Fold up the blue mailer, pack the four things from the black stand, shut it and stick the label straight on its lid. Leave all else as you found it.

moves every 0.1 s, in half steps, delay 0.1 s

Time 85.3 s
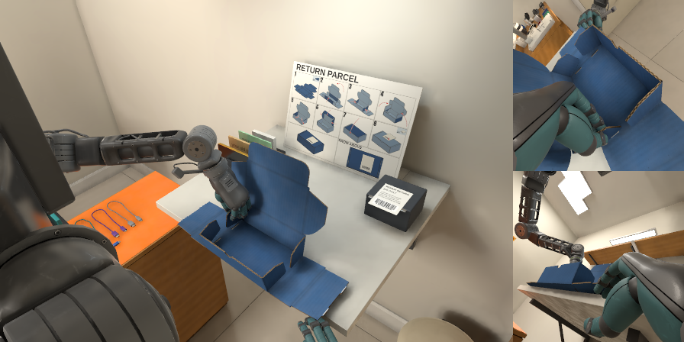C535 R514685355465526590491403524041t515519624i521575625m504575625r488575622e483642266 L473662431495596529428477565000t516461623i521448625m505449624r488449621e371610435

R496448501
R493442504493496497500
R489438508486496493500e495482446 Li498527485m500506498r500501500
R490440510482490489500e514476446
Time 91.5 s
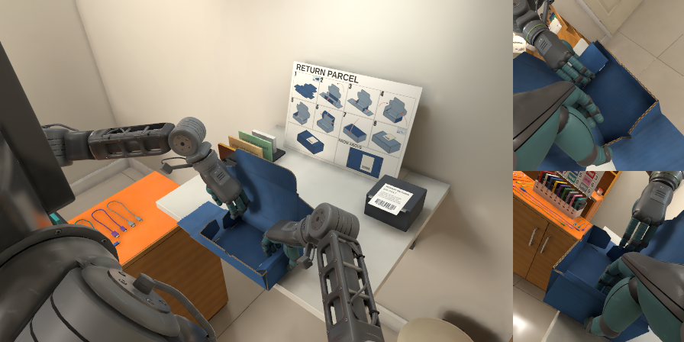C535 R503668393492599510427487567042t516521624i521577625m504578625r488576621e522624285 L471652427499595532424479561040t515481625i521426626m504426626r487425622e366607436

L501486424468438470500
L505486420465432466500t500504500i500497500m500497500r500496500
L506488417465432466500i500498500r500498500
L510492416469432467500
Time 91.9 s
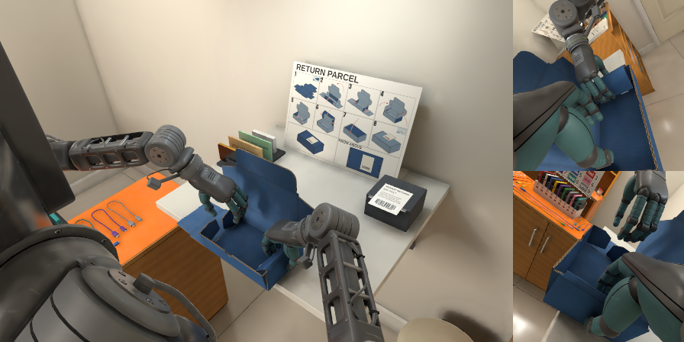C535 R503668393492599510427487567042t516521624i521577625m504578625r488576621e522624285 L471647412510599513404506528048t515484625i521422626m504422626r487421622e357613431

L528500417480432473500
L547506417492432481500t501499500i500501500m500501500r500501500
L563512416499430486500e593604370
L571514415504426489500e615586359
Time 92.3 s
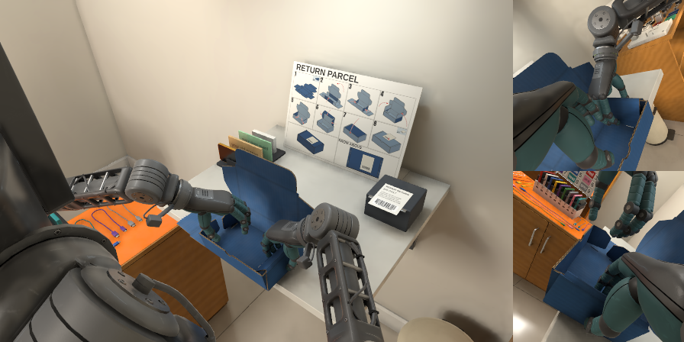C535 R503668393492599509427487567042t516520624i521577625m504578625r488576621e522624285 L477647396525597506405525480051t515486625i521421626m504420626r487420622e358630413

L571516415507428493500t500499500i500501500m500501500r500501500e625562357
L570514419507434493500e620536364
L558520442505448495500e594516398
L542528477504470497500
